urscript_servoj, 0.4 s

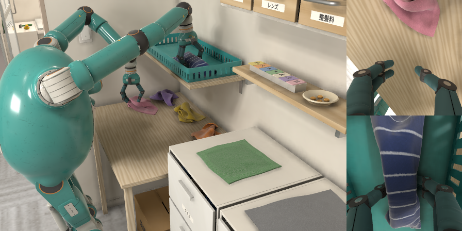R joints 116 10 -69 19 88 -97 -147, 612 9 369, 15 -1 -99, -99 1 -15, 46, tips 0 -37 146, 12 26 147, -12 26 147. L joints 110 72 -124 114 -81 51 24, 402 283 124, 0 -1 -100, 87 -49 0, 44, tips 0 31 146, 12 -30 147, -12 -30 147. Torso joints 484. Base. Camera -68 -1414 868, 34 83 -43, 92 -39 -3
servoj([2.0166, 0.1741, -1.2021, 0.3253, 1.5385, -1.6913, -2.5583]) # right
rq_move(162) # right
set_thumb([0.000, -0.037, 0.146]) # right
set_index([0.012, 0.026, 0.147]) # right
set_middle([-0.012, 0.026, 0.147]) # right
servoj([1.9130, 1.2552, -2.1556, 1.9840, -1.4210, 0.8968, 0.4264]) # left
rq_move(167) # left
set_thumb([0.000, 0.031, 0.146]) # left
set_index([0.012, -0.030, 0.147]) # left
set_middle([-0.012, -0.030, 0.147]) # left
set_torso([0.484])
set_base([0.000, 0.000, 0.0000])

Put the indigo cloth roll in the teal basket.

servoj([2.0101, 0.1909, -1.2028, 0.3641, 1.5356, -1.6848, -2.5386]) # right
rq_move(138) # right
set_thumb([0.000, -0.038, 0.146]) # right
set_index([0.012, 0.038, 0.147]) # right
set_middle([-0.012, 0.038, 0.147]) # right
rq_move(166) # left
set_index([0.012, -0.029, 0.147]) # left
